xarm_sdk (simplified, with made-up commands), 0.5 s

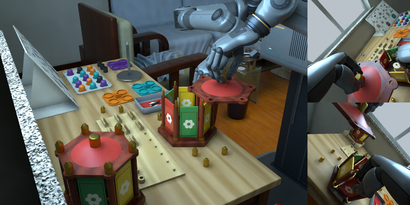R 508 10 137, 10 -9 -99, 99 14 9, 10, tips 15 26 124, 24 53 125, 6 52 124, -13 48 121. L 578 158 277, 7 -2 -100, -89 45 -7, 13, tips 16 -32 123, 25 -61 124, 6 -62 124, -13 -56 121. Base. Camera 1121 754 627, -42 -77 -48, -87 50 -3
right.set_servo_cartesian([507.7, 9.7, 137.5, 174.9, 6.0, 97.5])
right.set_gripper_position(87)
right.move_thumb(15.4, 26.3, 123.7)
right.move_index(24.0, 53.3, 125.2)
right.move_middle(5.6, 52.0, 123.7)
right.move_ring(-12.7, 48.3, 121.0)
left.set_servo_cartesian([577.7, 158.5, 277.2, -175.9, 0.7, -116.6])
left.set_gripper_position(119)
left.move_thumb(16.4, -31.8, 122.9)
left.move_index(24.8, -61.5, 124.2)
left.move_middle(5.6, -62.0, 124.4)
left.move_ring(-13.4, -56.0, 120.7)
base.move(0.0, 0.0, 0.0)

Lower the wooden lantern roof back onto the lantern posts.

right.set_servo_cartesian([507.6, 9.6, 150.6, 174.9, 6.0, 97.5])
right.set_gripper_position(299)
right.move_thumb(16.6, 21.2, 123.5)
right.move_index(25.9, 72.4, 124.9)
right.move_middle(5.6, 72.4, 124.6)
right.move_ring(-14.8, 69.8, 121.1)
left.set_servo_cartesian([577.5, 158.4, 277.8, -175.9, 0.7, -116.6])
left.set_gripper_position(1)
left.move_thumb(21.0, -64.1, 108.0)
left.move_index(22.9, -39.9, 114.5)
left.move_middle(5.6, -47.7, 117.7)
left.move_ring(-13.1, -56.7, 120.7)
